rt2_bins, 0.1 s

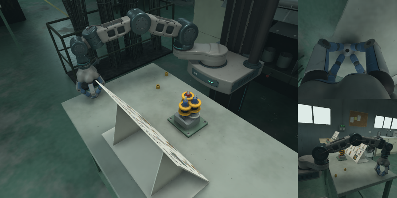R 685 -251 872, 1 -1 -100, 25 97 0, 32, tips 0 -26 155, 26 0 155, 0 25 155, -25 0 155. Base. Camera 894 598 1503, -41 -64 -65, -80 59 -6

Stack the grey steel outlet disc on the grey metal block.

0 128 128 130 128 128 128 228 128 129 127 127 128 127 128 127 127 129 128 127 128 128 128
